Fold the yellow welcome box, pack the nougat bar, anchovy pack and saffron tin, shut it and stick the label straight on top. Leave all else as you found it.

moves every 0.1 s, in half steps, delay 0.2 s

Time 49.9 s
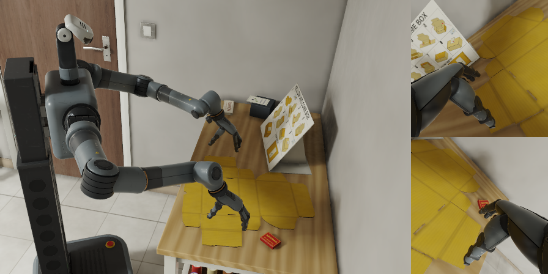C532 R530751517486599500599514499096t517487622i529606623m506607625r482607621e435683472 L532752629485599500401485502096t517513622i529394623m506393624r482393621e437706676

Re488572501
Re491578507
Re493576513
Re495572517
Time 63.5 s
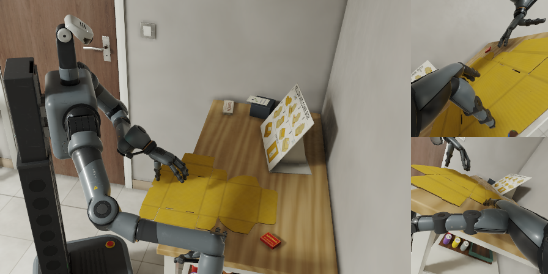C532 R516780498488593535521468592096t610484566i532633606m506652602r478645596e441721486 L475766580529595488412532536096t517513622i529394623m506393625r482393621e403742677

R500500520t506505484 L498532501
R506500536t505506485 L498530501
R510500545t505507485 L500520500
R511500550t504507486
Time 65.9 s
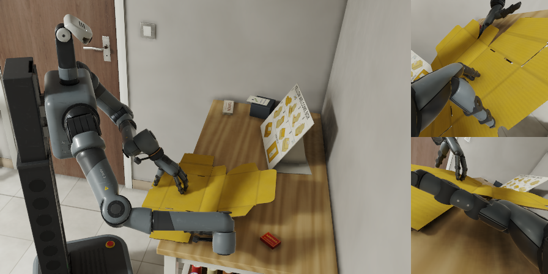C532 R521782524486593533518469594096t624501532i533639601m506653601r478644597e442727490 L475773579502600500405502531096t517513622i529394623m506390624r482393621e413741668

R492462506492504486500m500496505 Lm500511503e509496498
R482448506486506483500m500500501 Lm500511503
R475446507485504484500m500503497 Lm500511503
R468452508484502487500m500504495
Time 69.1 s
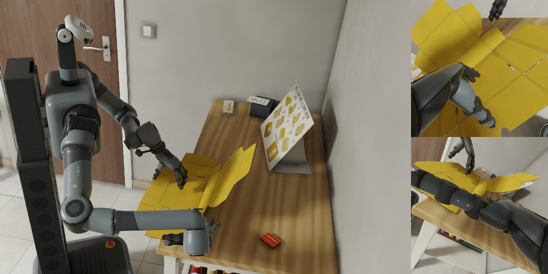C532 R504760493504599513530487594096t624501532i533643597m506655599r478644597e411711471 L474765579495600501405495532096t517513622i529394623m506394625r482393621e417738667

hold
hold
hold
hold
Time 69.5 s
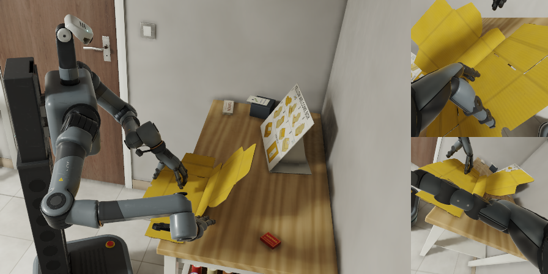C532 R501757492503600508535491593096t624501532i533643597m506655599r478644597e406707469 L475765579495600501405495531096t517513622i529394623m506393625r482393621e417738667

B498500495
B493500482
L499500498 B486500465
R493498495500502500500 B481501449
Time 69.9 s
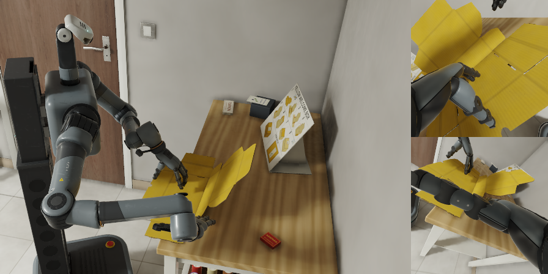C532 R500757491503600508535492593096t624501532i533643597m506655599r478644597e403707468 L474765579495600501405495532096t517513622i529394623m506393625r482393621e417738665

L493496495 B477501438
R496500498 B473502431
L499500498500502500500 B472502429
B472502430
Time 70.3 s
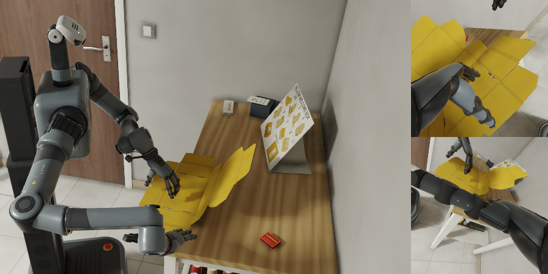C532 R475757470503600507550492586096t624501532i533643597m506655599r478644597e373707462 L463765560495600502411495546096t517513622i529394623m506393625r482393621e421738654

B474502436
B477501444
L502500503 B482501456
B488501471
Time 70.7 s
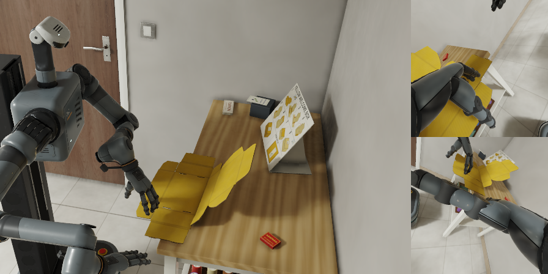C532 R438757449505600507566491574096t624501532i533643597m506655599r478644597e338707462 L444765539496600503423495564096t517513622i529394623m506393625r482393621e422738640

B495500487
R507500502 L505502503500498500500
hold
hold
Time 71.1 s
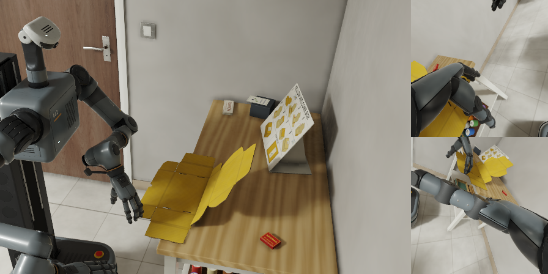C532 R423757443506600506572491569096t624501532i533643597m506655599r478644597e328707463 L436765533497600503428495570096t517513622i529394623m506393625r482393621e422738637

hold
hold
hold
hold
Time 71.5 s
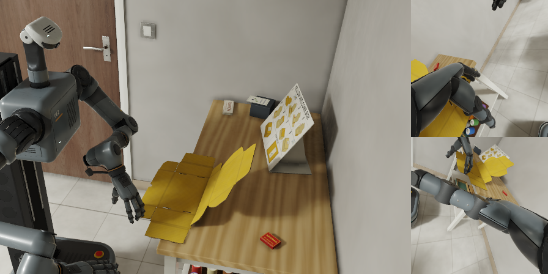C532 R424757443506600506572492569096t624501532i533643597m506655599r478644597e328707463 L437765534497600503428495569096t517513622i529394623m506393625r482393621e422738637

hold
Re498472491
R499498498e497454487
Re498464491
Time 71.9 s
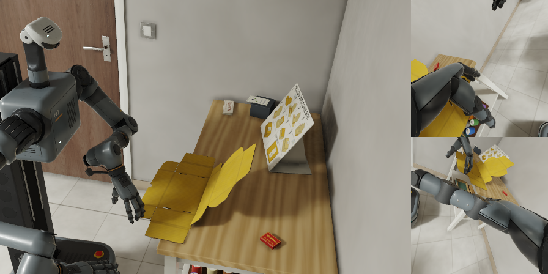C532 R424757443506600506572492569096t624501532i533643596m506655599r478644597e328705462 L437765534496600503428495569096t517513622i529394623m506393625r482393621e422738637

R500500500
hold
hold
R512498531500500497500t499497507i500498502m500493508r501492508 L522500521500508500500t500499500i500501500m500501500r500501500
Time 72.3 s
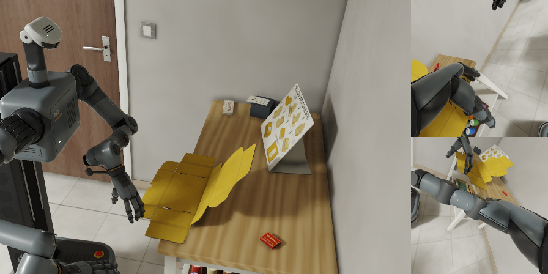C532 R424757443505600506572492569096t624501532i533643596m506655599r478644597e328700461 L437765533496600503428495569096t517513622i529394623m506393625r482393621e422738637

R525498564503500495500t487488539i496468525m500447526r505456524 L546500543499518498500t500494502i499506501m500507500r501507500
R532496586505502493500t464485565i495452527m500441524r505452523e491502505 L564502559497524500500t500489502i499508501m500512500r501512500
R537496596505502493500t435489572e494498502 L570502567497528500500i499508501
R538498600505500493500t411504553r502483502 L573502567500530500500i499506500m500505500
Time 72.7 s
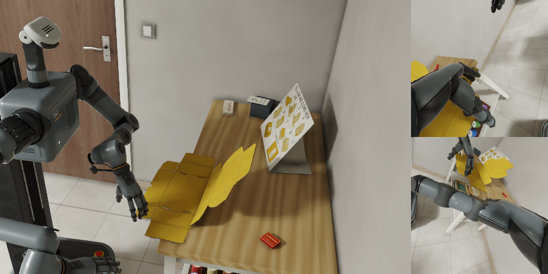C532 R428756455508599508572488569096t612492570i530616619m506612624r482609619e326701462 L446766541497600503436496577092t517508623i528400624m506399625r483400621e424735647

R538498600507500492500t426513528i499488501m500492500r501488500 L572502566500530500500t500498500i500503500
R538496600507500492500i499487501m500489500r501488500e509498495 L572502566497528500500t500487501i499508501m500504500
R537496598507502492500t484511501i499488500m500488500r500495500e514492492 L572502566497528500500t500499500i500502500m500501500
R537496598507502492500t496513500i500496500m500495500r500495500e521490488 L575502566497528500500t500502499i500499500
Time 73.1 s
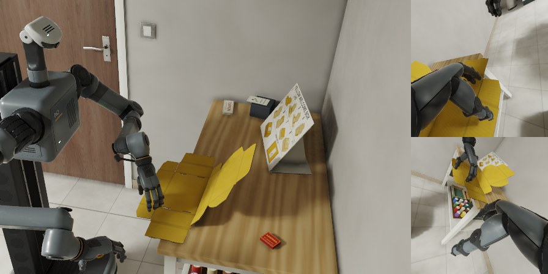C532 R436756474512599512572483568080t525496623i528591625m506593625r484589621e328701461 L460766554498600503452497588080t517501624i528406625m506404625r483405621e426727662

R538498600507500492500t499512500i500497500m500495500r500497500 L574500564497528500500
R538498600507500492500t500503500i500497500m500498500 L573502567500530500500
R538496600507500492500t501512500i499489499m500493499 L572502566500530500500
R538496603507500492500t500503500i500500499m500499500 L572502566497528500500
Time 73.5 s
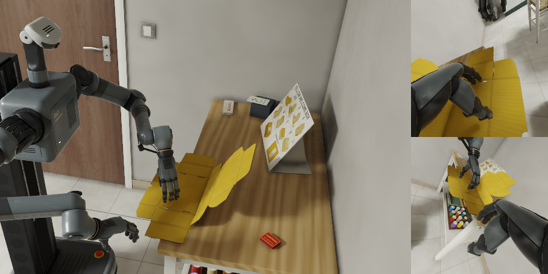C532 R444756496516597516571477566057t517509624i527582625m506583625r484583621e334699458 L476767568499600501472499596078t517501624i528406625m506406625r483405621e428718670

R536498601505500491500t500511499i500496499m500497499 L569502562497528500500
R535500602507502489500t500497499i500505500m500502500 L559512553498524501500
R529502602508504491500t500497500 L542522538500518500500
R516508604510506490500 L523528520
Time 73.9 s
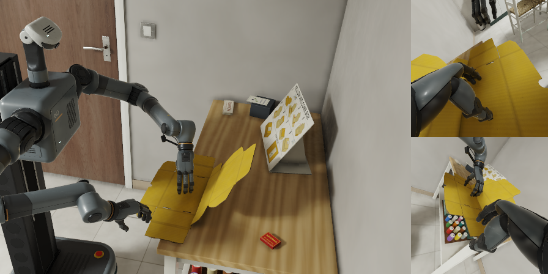C532 R452756520522595520571470564045t517517623i526577624m506580624r484582621e346704457 L493768583499600500494500600079t517501623i528406625m506406625r483405621e431713670

R502514606509508488500 L508528507
R484520606509512485500 L498528501500502500500
R474524602509516485500 L498524501
R468528599510518487500 L497524502m500499501
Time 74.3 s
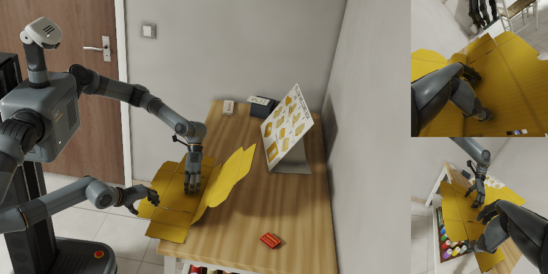C532 R453758542531592525571460557052t517512624i527581624m506581624r484582621e345730470 L496773586500600499498501600079t517501623i528406625m506406624r483405621e432715667

R473532595510518487500 Lm500498501
R484546574507512489500 L498524504
R500558548502506493500
R520556525 Lt499499501m500497502
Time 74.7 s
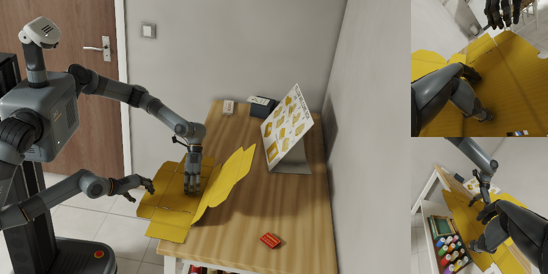C532 R448764560542587527574450546052t517512624i527581624m506581624r484582621e332747498 L496773586501600499499501600079t517502623i528406625m506407624r483405621e432715667

R536538510 L498524504
R547520501
R546508497 Lm500496501
R529502495
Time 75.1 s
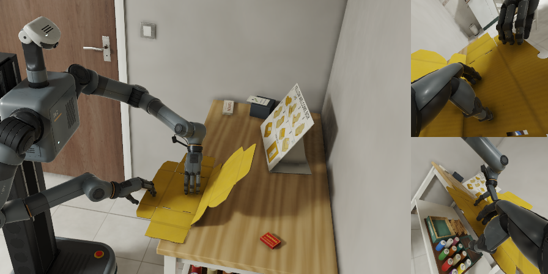C532 R453774565544586526573449544052t517512624i527581624m506581624r484582621e336751504 L496773586501600499498501600079t517501624i528406625m506406624r483405621e432715667

hold
Rt498503500 L497526502m500496501
R509500498t498504500
Rt497504500 Lt499501499
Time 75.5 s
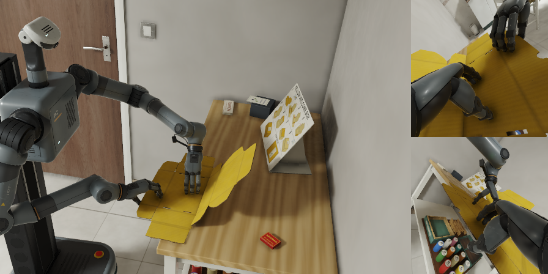C532 R457774565544586526574449544055t519509624i527581624m506581624r484582621e339751503 L496773586501600499498501600078t517501624i528406625m506406624r483405621e432715667

R508496497t497505500
R509476495t497506500 Lm500495501
R513456494500498503500t497506500
R518446494498498504500t497507499
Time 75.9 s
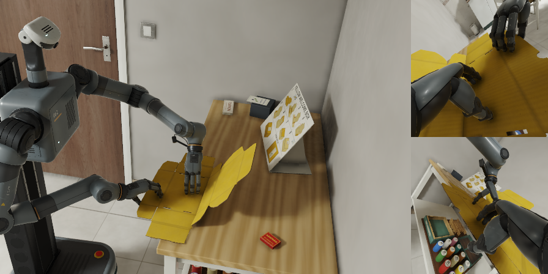C532 R457773565544586526574449544056t518509624i527581624m506581624r484582621e340751503 L496773586501600499498501600079t517501623i528406625m506406624r483405621e432715667

R523442494497500505500
R532444495497500505500t497508499
R541448493497498505500t498506500 Lt498501500
R548458490497498505500
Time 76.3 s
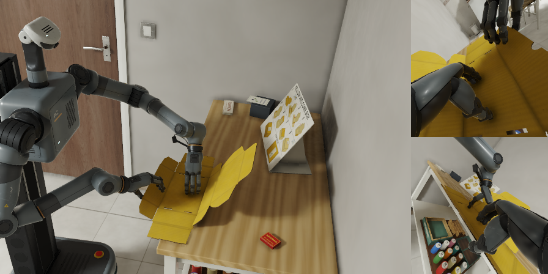C532 R460762564541588525575452545053t516512623i527581624m506581624r484582621e348752500 L497773586501600499498501600079t517501623i528406625m506405624r483405621e432715667

R555470490497500505500 Lt498502500
R560486489495500509500
R563496489493500511500t499506500
R561510490491500512500t499507500
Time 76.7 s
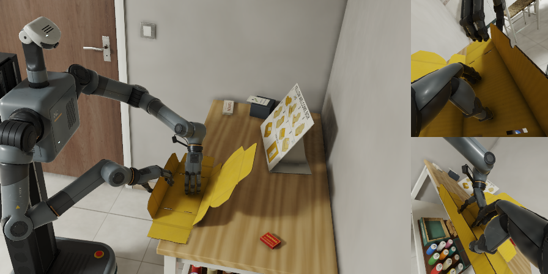C532 R470755562538590523577456547054t516511623i527581624m506581624r484582621e363752497 L497773586501600499498501600079t517501624i528406625m506405624r483405621e432715667

R555518490493500511500t499507500
R544522491495500507500
R532522495497500502500
R519516498498498501500 Lt498503500
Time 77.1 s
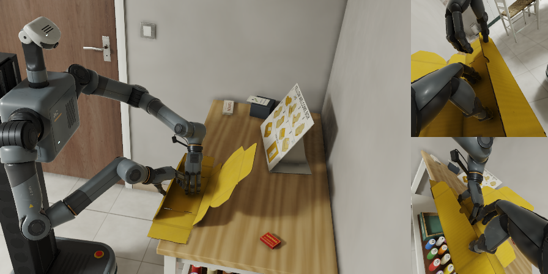C532 R481757559530593519580464548053t517512624i527581624m506581624r484582621e375749496 L497773586501600499498501600079t517501624i528406625m506405624r483405621e432715667

R504506499
R481494502502500496500t499505499
R455482507505500491500 Lt498503499
R433486512507500487500 Lt499498500i500502500m500500501
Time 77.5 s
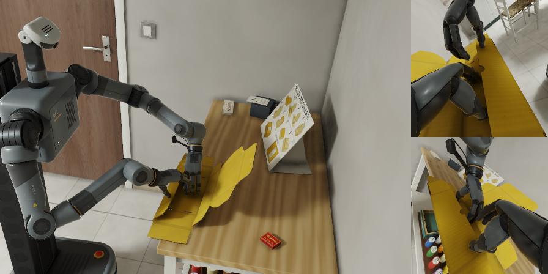C532 R482757559530594518580465549050t516515624i527581624m506581624r484582621e375749496 L496773586501600499498501600079t517501624i528406625m506405625r483405621e432715667

R426500510507502487500t501501500e400514512 Lt500492501i500505501m500503501
R432518495505508493500t501499500e398510519 Lt500485501i499508501m500505500
R445530475503516500500t501497500 Lt500488501i500505500m500504500
R466532448499528508500t500496500 Lt500489501
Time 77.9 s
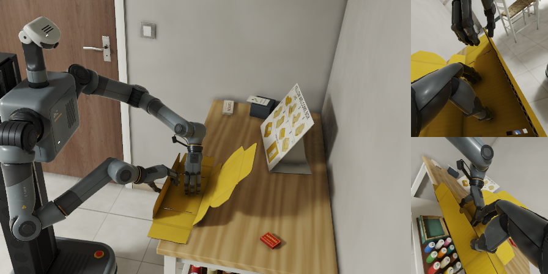C532 R468755561538590522577456546048t516517623i527581624m506581624r484582621e356752499 L496773586501600499498501600077t517501624i528409625m506405624r483405621e432715667

R486528427496538514500 Li500503500
R501526423494542515500t500497500 Lt500493500i500501500m500502500
R514522433493538513500 Lt500495500i500500501
R541516468496522511500 Lt500497500i500499500m500501501
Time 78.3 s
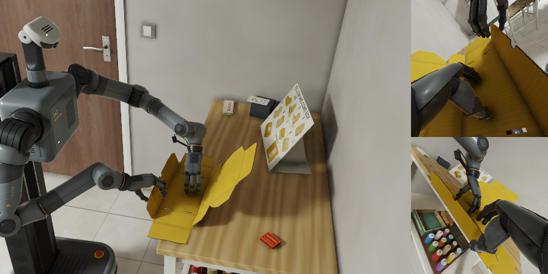C532 R462761549537592513588461527051t517513623i527581624m506581624r484582621e344753506 L496773586501600499498501600076t517500624i528409625m506406624r483405621e432715667

R565508502498508507500 Li500499500
R576504522498502507500 Lt500499500
R574504533498500507500 L497524502501500502500i500498499m500499500
R567502544499500508500t501503501e586500516 Lt500499500
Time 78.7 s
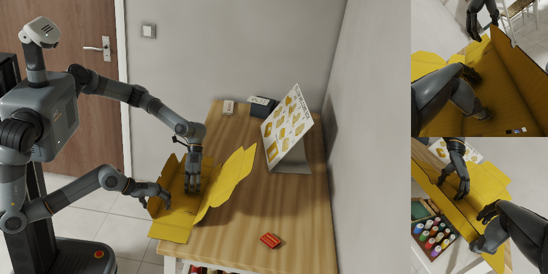C532 R471763543532595505593468515054t516511623i527581624m506581624r484582621e356756511 L496773586501600499498501600076t517500624i528409625m506407624r483405621e432715667

R556504552500504510500e584492503 Li500497500
R533504558499518508500t502505501e565492505 Lt500499500m500499501
R508502555499530506500e543494512
R486502544500528503500t502503500e519498508
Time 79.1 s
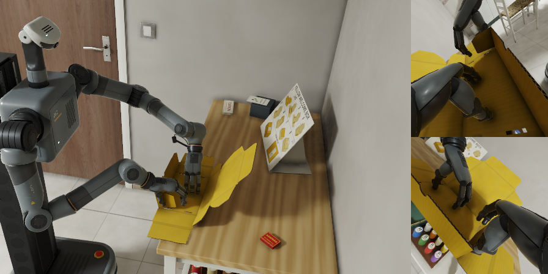C532 R484764554525597503596475510053t516511624i527581624m506581624r484582621e373755513 L496773586501600499498501600077t517501623i528408625m506407624r483405621e432715667

R475502527500518500500e497502505
R481502512t501500500 L497524502t500500501
R497502500500500500500
R521504478500488500500t500498500
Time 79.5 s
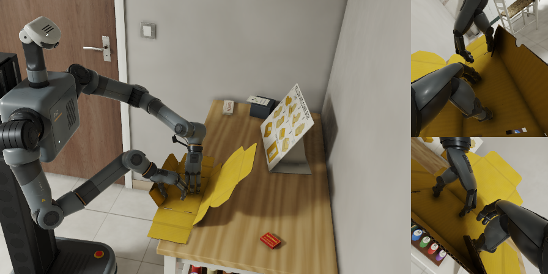C532 R480764560524597499597476496050t517515624i527581624m506581624r484582621e375755514 L496773586501600499498501600077t517500623i528407625m506407624r483405621e432715667

R537504463500476500500t500497500
R529502472500482500500 Lt500499500
Lt500496500i500502500m500499501
R506502501 Lt500494500m500499501
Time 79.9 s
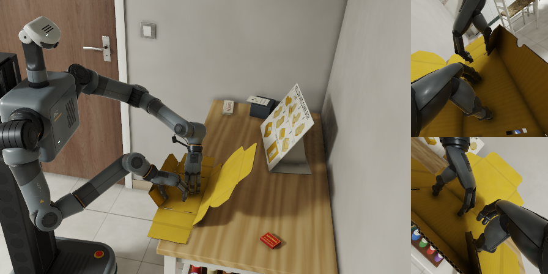C532 R484764555525597502597475507052t517513624i527581624m506581624r484582621e377753508 L496773586501600500498500600077t517501624i528407625m506408624r483405621e432715667

R503502500 Lt500495500
Lt500497500
Rt500499499 Lt500498500i500499500
R506506501 Lm500499501
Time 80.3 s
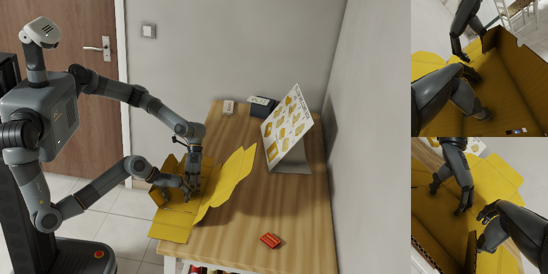C532 R484764555525597502597475507052t517512624i527581624m506581624r484582621e377753508 L496773586501600499498501600077t516500624i528407625m506407624r483405621e432715667

Lt500499501
R506504501t499499500
hold
hold
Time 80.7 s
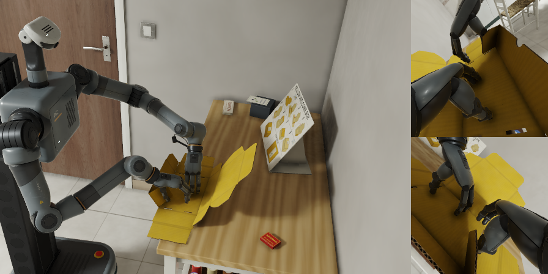C532 R485764555525597502597475507053t517512623i527581624m506581624r484582621e377753508 L496773586501600499498501600077t516500624i528407625m506407624r483405621e432715667

hold
Rt501500501 Lt500496500i500501500m500499501
R500500480500494497500 Lt500495500i500502500
R493498439501484492500
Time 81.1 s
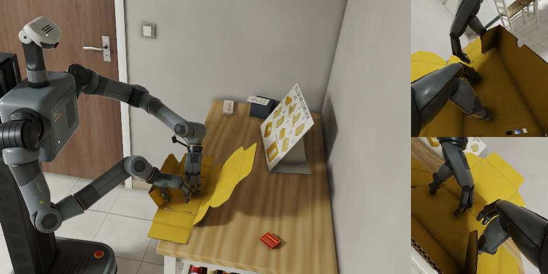C532 R485764555525597502596475508053t516511624i527581624m506581624r484582621e377753508 L496773586501600499498501600077t516500624i528407625m506407624r483405621e432715667

R490498413505490493500t500501500 Lt500496500i500501500
R491500411512508506500 Lt500498500i500499500
R496504424518524519500 Lt500499500
R506508439519532531500e520496500
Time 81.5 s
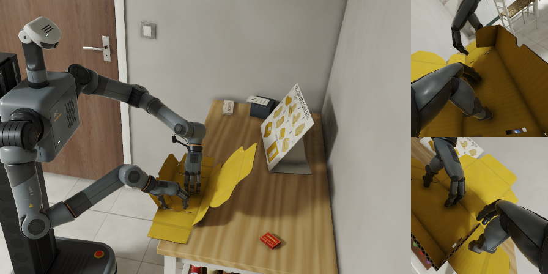C532 R482763538525596508596474507053t517512624i527581624m506581624r484582621e369751498 L496773586501600499498501600076t516500624i528408625m506407624r483405621e432715667

R512510447521534537500
R513510452522536538500 Lt500499500i500499500
R527510453520532535500 Lm500499501
R557510455515526529500
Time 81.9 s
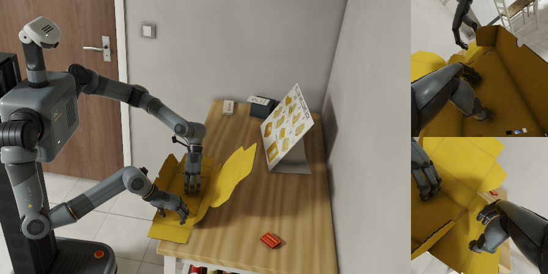C532 R483765527503598521598501479052t517512624i527581624m506581624r484582621e375751500 L496773586501600499498501600077t516501623i528407625m506407624r483405621e432715667

R580508463509516518500 Lt500499501
R596504473503506508500
R580502498
R547500534
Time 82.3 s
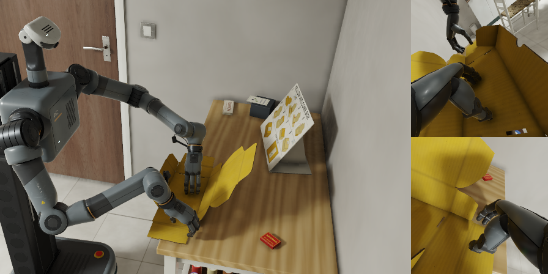C532 R497765520494596528594514470052t517512624i527581624m506581624r484582621e392745502 L496773586501600499498501600077t516501624i528407625m506407624r483405621e432715667

R505502558 Lt500499500
R469502558
R449502555 Lt500498500
R448500554
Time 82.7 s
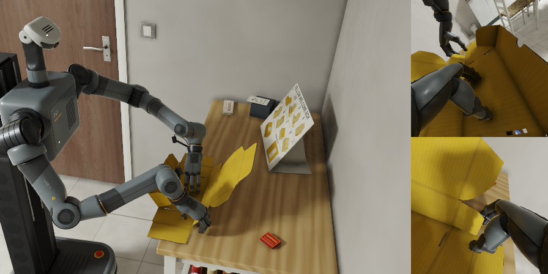C532 R498765531495596527594513470053t517512624i527581624m506581624r484582621e395745506 L496773586501600499498501600077t516501624i528407625m506407624r483405621e432715667

R451502561i500500501 Lt500499500
R461504567
R476504567
R497502564i500497500e511498511
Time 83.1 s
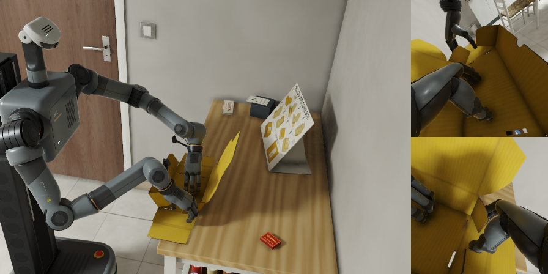C532 R489765542495596527594513470054t517512624i527584625m506581624r484582621e388750510 L496773586501600499498501600077t516501624i528407625m506407624r483405621e432715667

R507502545e520492500
R509502521e513494497
R502488499t501499500
R495460481
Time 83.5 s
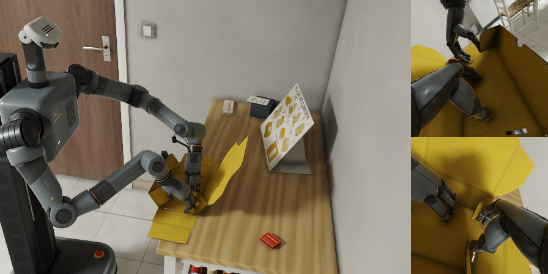C532 R488765551495596527594513470052t516512624i527581625m506581624r484582621e390749511 L496773586501600499498501600077t516501624i528407625m506407624r483405621e432715667

R489446457
R484452431
R478466423498494497500
R472482428494480487500i500501500
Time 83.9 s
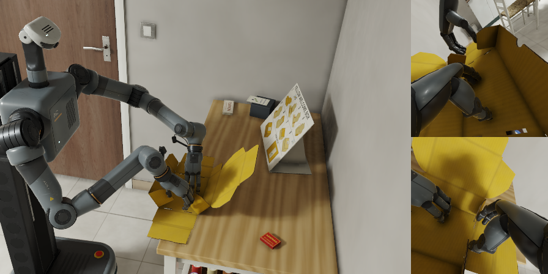C532 R484754540495596527595513471053t517512624i527581625m506581624r484582621e390748508 L496773586501600499498501600077t516501624i528407625m506407624r483405621e432715667

R469496448490468477500
R470506468488460471500
R472512481487458470500
R472516484487456470500
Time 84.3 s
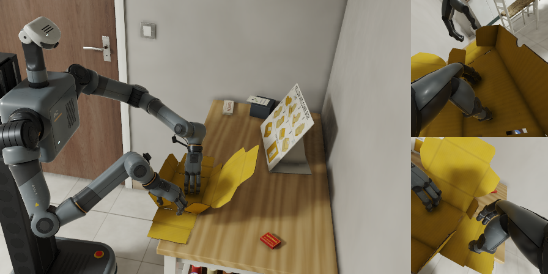C532 R478753531505598520600496491053t517512624i527581625m506581624r484582621e376749497 L496773586501600499498501600077t516501624i528407625m506407624r483405621e432715667

R472516484487456470500
R472514484488458469500
R476514486489462473500
R481512489491472479500
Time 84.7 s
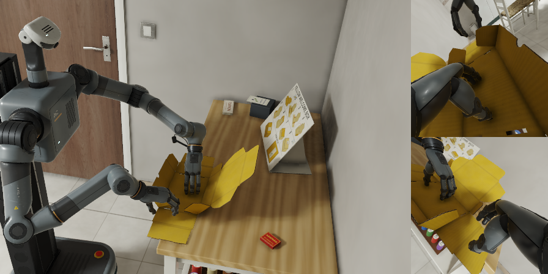C532 R472755528523596515593474525053t517512624i527581625m506581624r484582621e359747488 L496773586501600499498501600077t516501624i528407625m506407624r483405621e432715667

R489508493494482487500
hold
hold
hold
